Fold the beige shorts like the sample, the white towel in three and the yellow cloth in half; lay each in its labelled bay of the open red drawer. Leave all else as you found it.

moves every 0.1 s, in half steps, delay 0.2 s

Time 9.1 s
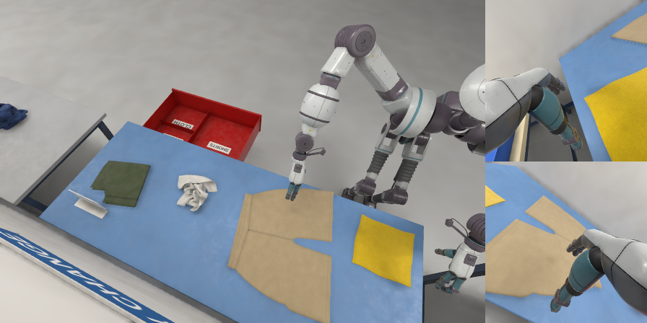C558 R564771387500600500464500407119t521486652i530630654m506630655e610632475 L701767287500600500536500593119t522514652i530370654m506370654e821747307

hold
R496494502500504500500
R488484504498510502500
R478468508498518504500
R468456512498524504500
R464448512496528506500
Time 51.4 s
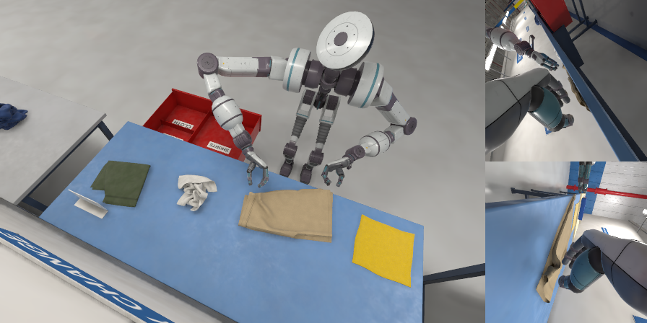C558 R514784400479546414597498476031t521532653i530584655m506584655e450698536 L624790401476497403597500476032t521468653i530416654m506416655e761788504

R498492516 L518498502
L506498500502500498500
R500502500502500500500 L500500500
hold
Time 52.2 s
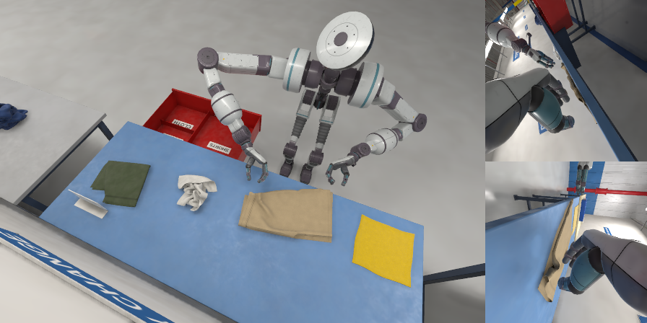C558 R513782404480550416597498476037t521529653i530586655m506587655e451694539 L628790401477504403597499477037t521471653i530413655m506413655e766781500

R494492490514498498500t500499500i500501500m500501500 L468470426512500498500e484496388
R494486490516498498500t500497500i500502500m500502500 L464464420512500498500t500502500i500498500m500498500e474502388
R496488494516500498500t500499500m500501500 L462466422512500498500e468504394
R496488490514500496500t500497500i500503500m500503500 L456470440516502496500t501503500i500497500m500497500e460506400
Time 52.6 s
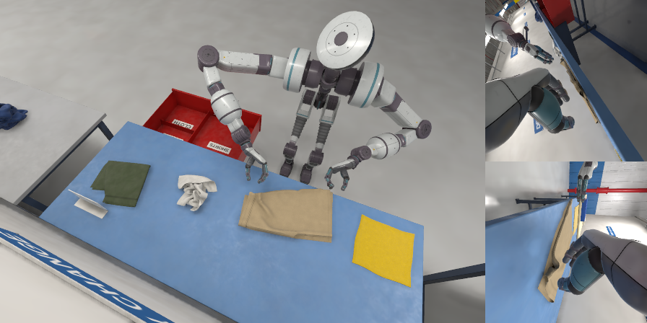C558 R513780403481557420597500477040t521528653i530588655m506588655e452688536 L622784388477510403597500477041t521472653i530412655m506412655e763781478

R494492488514500496500 L450476458522502494500i500498500e454508404
R492496488516500496500 L442478466526502494500i500498500e442514406
R494492486516500496500t500497500i500502500m500502500 L436476464528500494500t500502500i500498500m500498500e424526408
R492492482516500496500t500498500i500501500m500501500 L434476460530500494500e406538410
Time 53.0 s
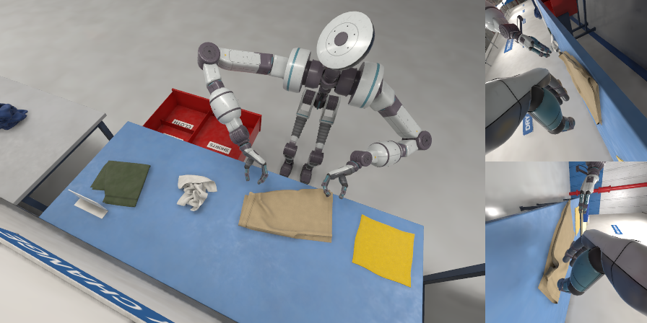C558 R512779401482565426597500476044t521526653i530591655m506591655e453684533 L614780378478521405597500477045t521475653i530409655m506409655e756782463

R492492482518500496500t500497500i500503500m500503500 L430474458532500494500t500503500i500497500m500497500e392536408
R492494482518500496500t500499500i500501500m500501500e510478468 L426472456532502492500t500502500i500499500m500499500e390516398
R492492482518500494500t500497500i500503500m500503500e510480468 L424470454532502492500t500503500i500497500m500497500
R492494482518500494500t500499500i500501500m500501500e510486468 L424472454534500492500i500499500m500499500
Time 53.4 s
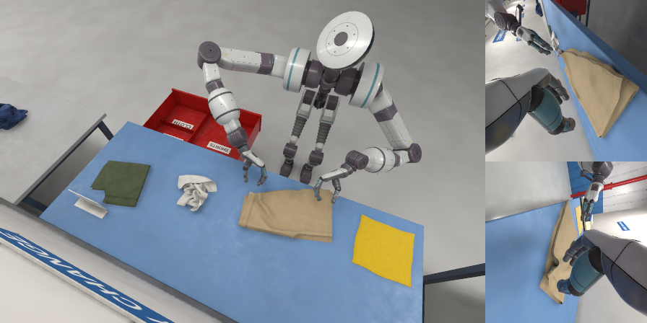C558 R510778398484574434597500476049t521523653i530592655m506593655e454680528 L601776370479541411597500477049t522477653i530407655m506407655e737790444

R492492482518500496500t501496500i500504500m500504500e506496472 L424472456534500494500t500504500i500497500m500497500
R492496482520500496500t501499500i500501500m500501500e504504472 L422476460532500494500t500502500i500499500m500499500
R490498480518500496500t500496500i500503500m500503500 L416488470530500494500t500503500i500497500m500497500
R492502480518500496500t500499500i500501500m500501500 L408502482528500494500t500501500i500499500m500499499
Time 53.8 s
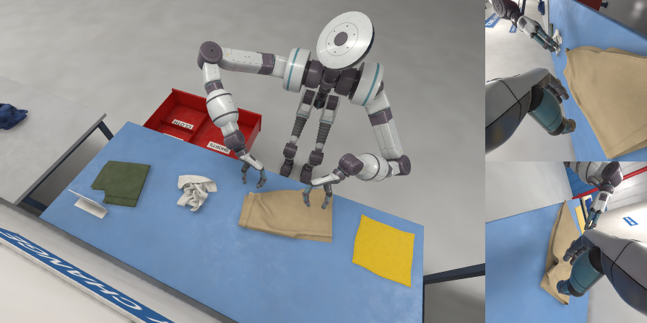C558 R509777395487583446597500477055t521521653i530596655m506596655e456678520 L583770360482563425597500477056t521480653i530404655m506404655e708786419

R494502480518500496500t500497500i500503500m500503500 L406508488526500494500t500502500i500497500m500497499
R494502480516500496500t500499500i500501500m500501500e506508466 L406508488526500494500i500499500m500499500
R492502480516500496500t500497500i500503500m500503500e504514468 L406510488526500494500t500503500i500497500m500498500
R492504480518500496500t500499500i500501500m500501500e506512466 L406508488526500494500t500502500
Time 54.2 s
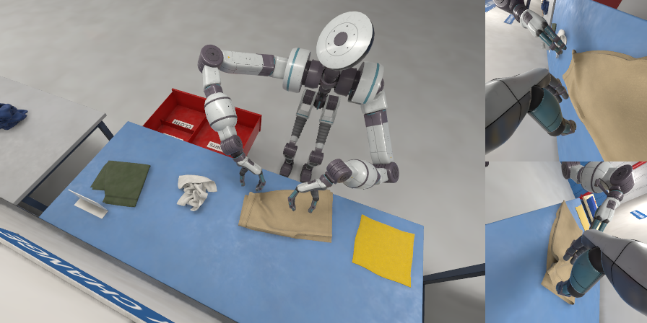C558 R507777391490590458597500477059t521518653i530598655m506598655e458678512 L564771356486578439597500477060t521482653i530402655m506402654e685783409

R492504480518500496500t500497500i500503500m500502500e508510464 L404510488526500494500t500502500i500497500m500498500
R494504480516500496500t500498500i500501500e508514464 L406510486526500496500i500499500
R494502480516502496500t500497500i500502500m500502500e508516464 L406510486526500496500t500502500i500498500m500498500
R494504480518502496500t500499500e510514462 L406510488524500494500i500499500
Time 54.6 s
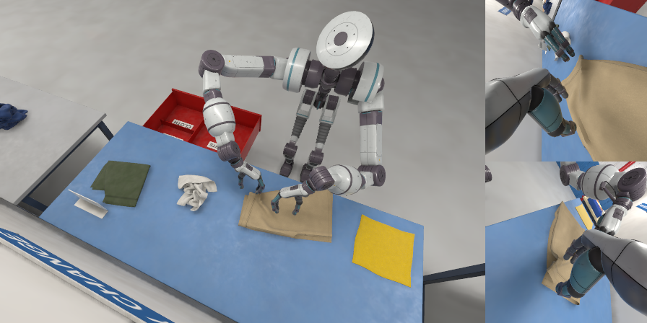C558 R506778388492594468597500477063t521517653i530600655m506600655e459680507 L547774355489588453597499477064t521484653i530400655m506400654e668779405

R492504480518500496500t500498500i500502500m500502500e512512460 L406508488524500494500t500503500i500498500m500498500
R494504480516500494500e512516460 L406510488524500496500t500502500
R492504480516500496500t500497500i499502500m500502500e512520460 L406512486524500496500t500502500i500498500m500498500
R492504480518500496500t500499500e514520458 L404512486524500496500
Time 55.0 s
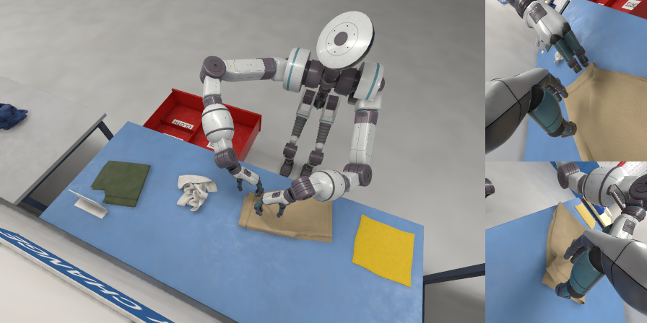C558 R505779384495598480597500477067t521514653i530602655m506602655e461683499 L527776353494595471597499477067t521486653i530398655m506398654e646771403

R492504478518500496500t500498500i500502500m500502500e516520456 L404508486526500496500t500502500i500498500m500498500
R494504480516500496500e514522460 L408510486524500494500e400404506
R496504486514500498500t500498500i500502500m500502500e512522470 L426510488518498496500m500498500e422406502
R498502490510500498500e508518480 L450504490510498498500i500499500e446426504
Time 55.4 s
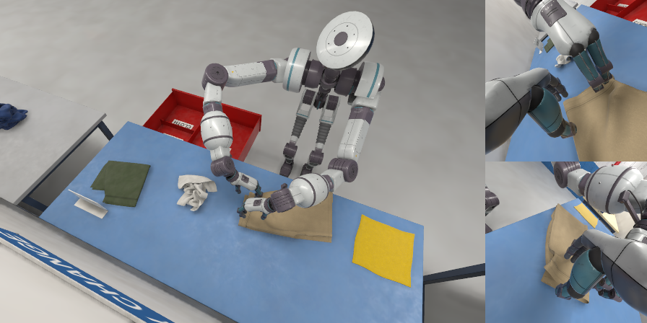C558 R503780380499600494597500477071t521512653i530604655m506604655e465688488 L505779351498600493597500476072t521488653i530396655m506396654e617752404

R500500494 L476502494e474464504
L494500496500500502500
hold
hold
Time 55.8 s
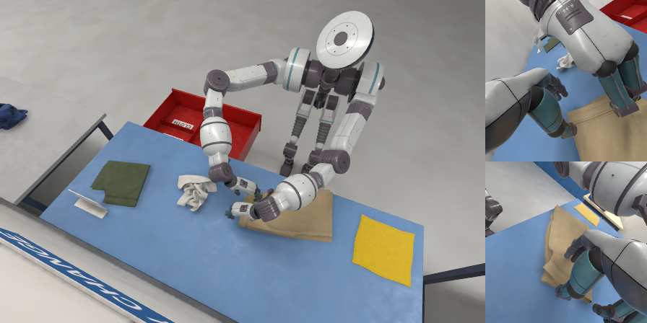C558 R503780379501600500597499477074t521511653i530605655m506605655e466691485 L495780350501600500597499476074t521489653i530395655m506394654e609742405

hold
hold
R498500500
hold
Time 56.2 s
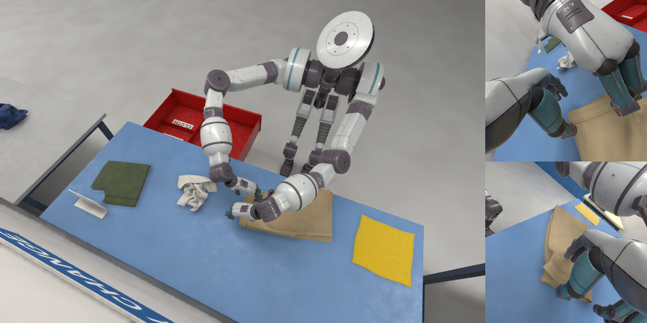C558 R503780378500600500597500477074t521511653i530605655m506605655e466691485 L496780349500600500597500476074t521489653i530395655m506394654e609742405

hold
R500502500t500501500i500501500m500499500 L500502500t500499500
R502516500500500498500i500499500e494522504 L504516500500500498500t500498500i500501500e506500496
R506530502500502496500t500502500m500498500e490540506 L506530500500500496500t501494500i500504500m500502500e510498494
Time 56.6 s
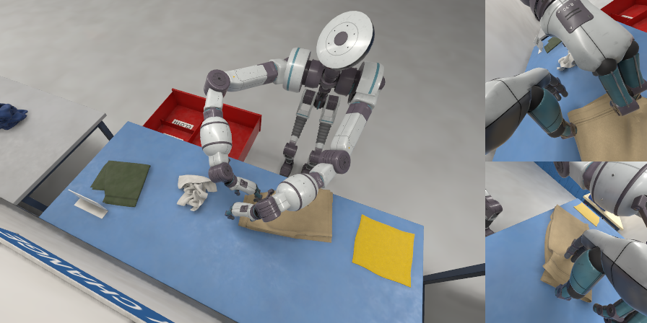C558 R502780378500600500597500477074t521511653i530605655m506605655e466691485 L496780349500600500597500476074t521489653i530395655m506394654e609742404

R506540504500502496500i500500499m500499500e490542506 L508540498500500494500t500497500i500503500m500503500e510496492
R506540502498500496500t501507500i500497500m500498500e494532504 L506540498500500494500t500496500i500503500m500502500e508494496
R508540502498500494500t500502500i500498500e496526500 L508538498498500494500t501488500i500508500m500505500e508496496
R508534504498500494500t500504500i500497500m500498499 L510532500t500499500i500502500m500502500e508498492
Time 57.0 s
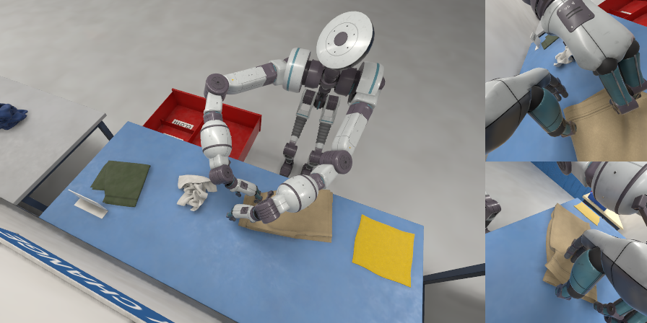C558 R503786379503600500597497476071t521512653i530605654m506604655e464697486 L497787349503600500597497476067t521485653i530398655m506396654e610742403

R506524504t500498500i500499500m500499500 L506522500500500498500t500497500i500503500m500502500e506498496
Lt499506500i500498500m500501500
hold
Lt500503500
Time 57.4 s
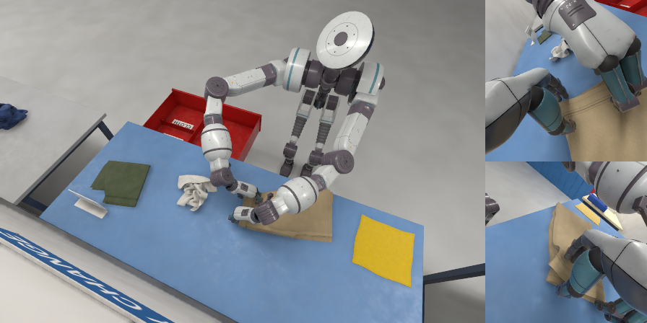C558 R505792379506600499597494476066t521515653i530602655m506602654e464701486 L499792349506600499597494476060t522480653i530402655m506399654e612741402

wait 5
R502502500 L500502500
R502504500 L502506500
R500508500 L502508500
R500508498 L500508498
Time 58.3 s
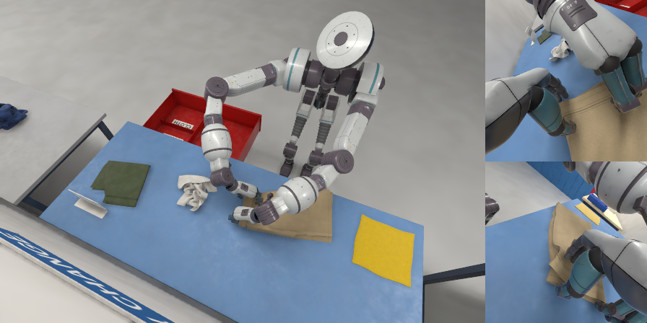C558 R505793379506600499597494476068t521514653i530602655m506602655e464702486 L498792349506600499597494476063t521483653i530401655m506400654e612741402

R500508498 L500508500
R500508500 L500508500
R500508502 L500508500
R502506500 L500508500
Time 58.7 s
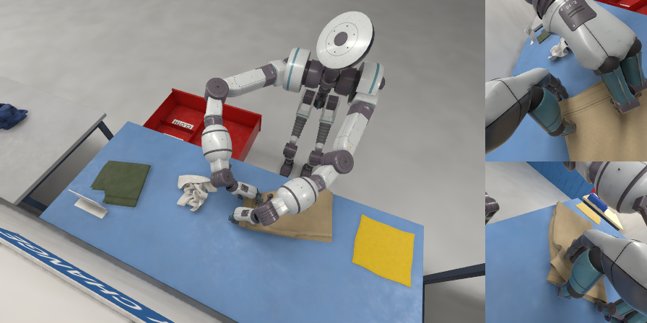C558 R505794379506600499597494476068t521514653i530602655m506602655e464703485 L499794349506600499597494476063t521483653i530401655m506400654e612742403

R500508500 L500508500
R500508500 L502508500
R500508500 L500508500
R502508500 L500508500
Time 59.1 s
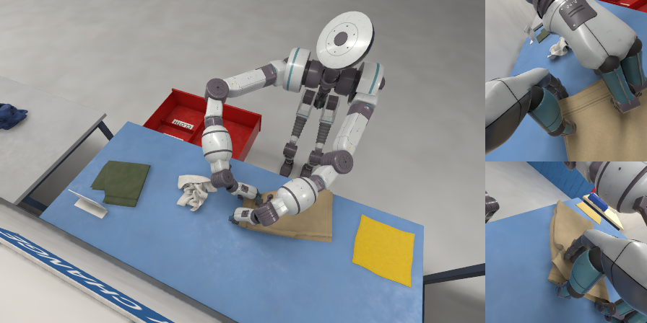C558 R505796379506600499597494476068t521514653i530602655m506602655e464703485 L499796349506600499597494476063t521483653i530401655m506400654e612743403

R502508500 L500510500
R500510500 Li500499500
hold
hold
